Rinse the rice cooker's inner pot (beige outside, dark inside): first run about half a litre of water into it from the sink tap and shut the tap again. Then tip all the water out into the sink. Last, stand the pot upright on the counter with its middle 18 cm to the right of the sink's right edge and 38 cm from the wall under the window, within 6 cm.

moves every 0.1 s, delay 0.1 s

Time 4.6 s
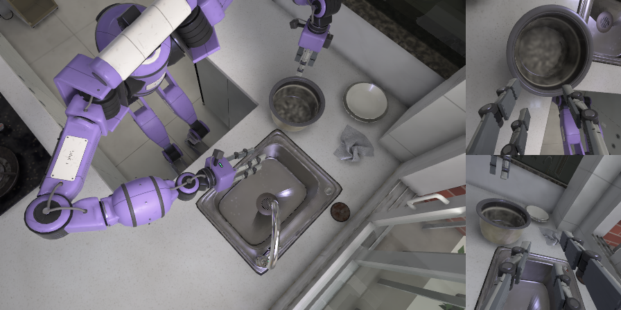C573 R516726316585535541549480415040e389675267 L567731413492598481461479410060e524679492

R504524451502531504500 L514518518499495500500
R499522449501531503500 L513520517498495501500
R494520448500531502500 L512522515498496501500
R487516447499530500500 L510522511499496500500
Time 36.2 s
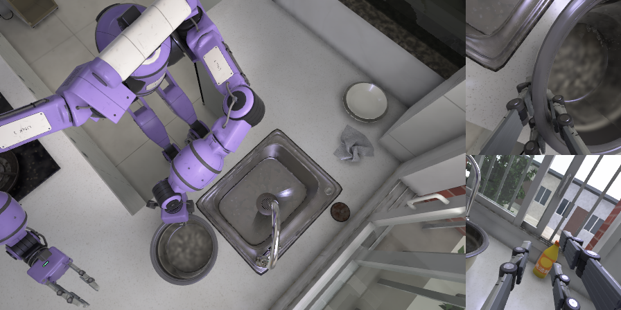C573 R392724217584501445448472419038e333657304 L450767270503597477508476403010e507675340

L487506486
L493503492
L498501496
hold
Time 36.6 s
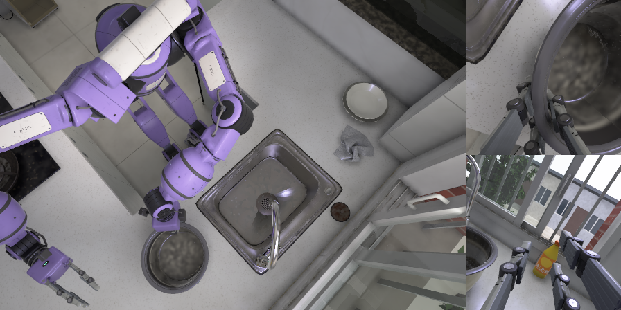C573 R392724217584501445448472419038e333657304 L444770264502597475505475403010e499680336

hold
hold
hold
L500501500499501500500
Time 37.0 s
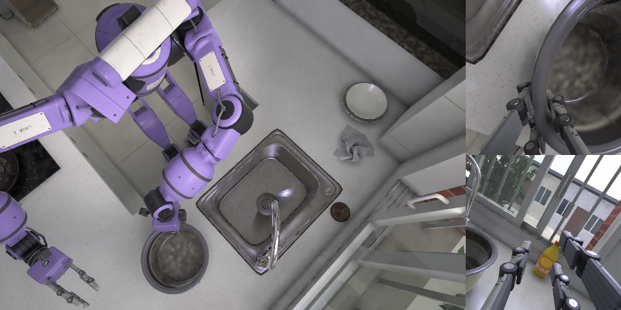C573 R392724218584501446448472419038e333657304 L444770264502597475506475403010e499680336

L500504500
L500507500499501501500
L500509500
L501509500498500501500
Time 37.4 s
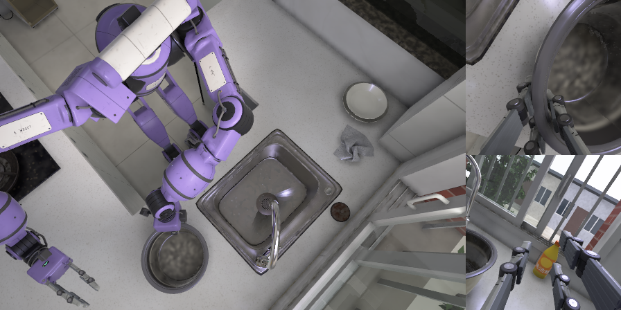C573 R392724218584501446448472419038e333657304 L444772264500597475504475403010e499682336

L500507500498500501500
L500505500499501501500
L500503500
hold
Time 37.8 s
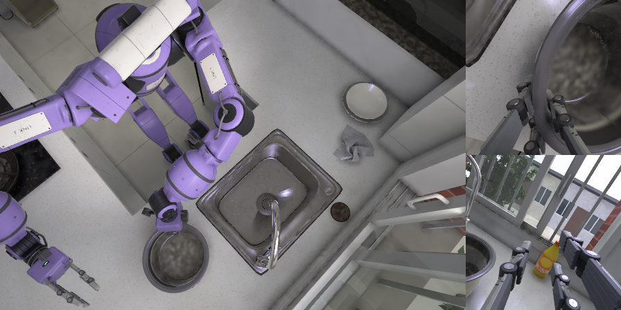C573 R392724218584501446448472419038e333657304 L444775264499597475504475403010e500684336

hold
hold
L500499500499500500500
hold
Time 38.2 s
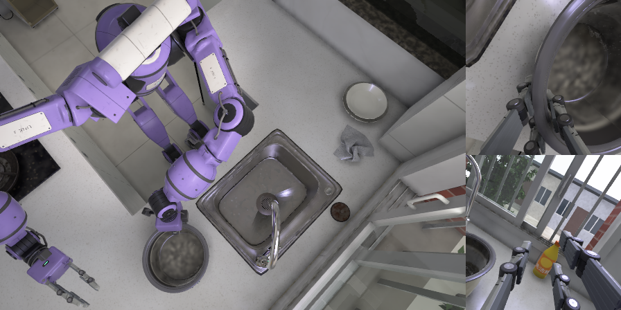C573 R392724218584501446448472419038e333657304 L444775264499597475504475403010e500684336

hold
hold
L500500500500500500539
hold
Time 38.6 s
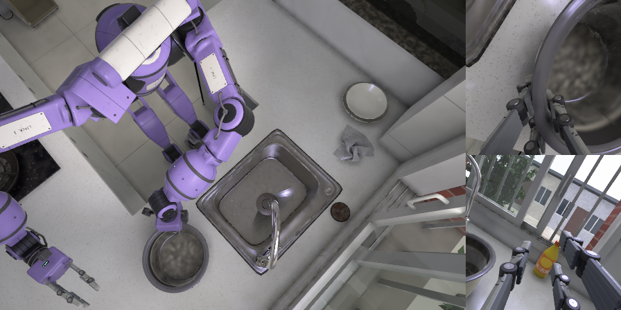C573 R392724218584501446448472419038e333657304 L444775264499597475504475403010e500684336

hold
hold
hold
hold
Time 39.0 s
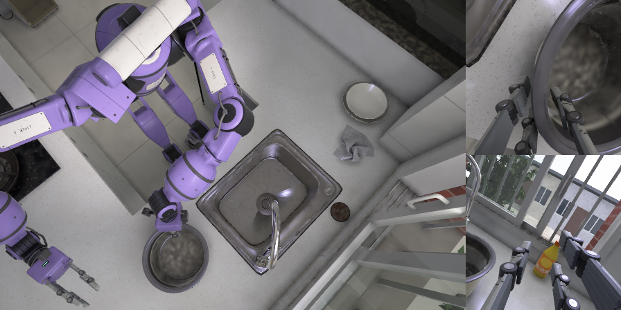C573 R392724218584501446448472419038e333657304 L444775264499597475504475403041e500684336

hold
hold
L500498500
L500494502500500501500
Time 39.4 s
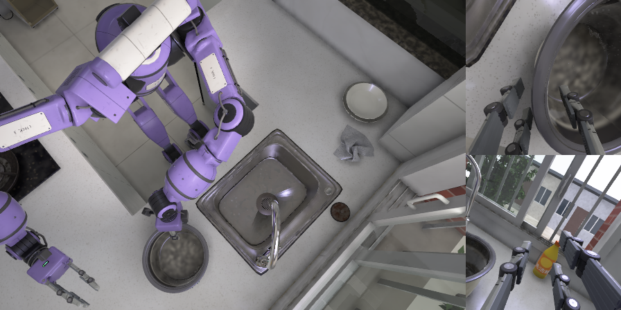C573 R392724218584501446448472419038e333657304 L444775264499597475504475403052e500684336

L500485505
L500472509
L500462513
L500459517
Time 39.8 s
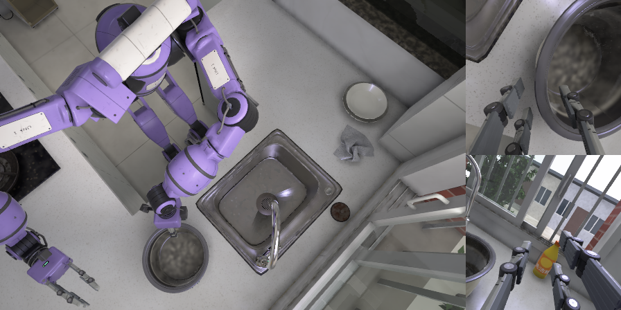C573 R392724218584501446448472419038e333658304 L444766267498597474504474403052e503679337

L500459520
L500461524
L499466527
L499473528e510476514
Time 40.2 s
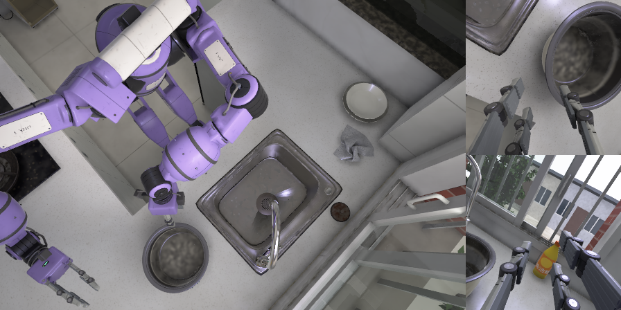C573 R392724218584501446448472419038e333658304 L445748277499597474504474404052e508667342

L499480524e507480512
L499488517
L500495511
hold
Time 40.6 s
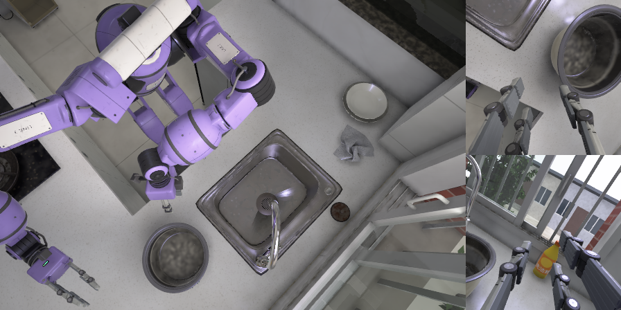C573 R392724218584501446448472419038e333658304 L444741286499597474504474403052e512658348

L500500501
hold
hold
hold
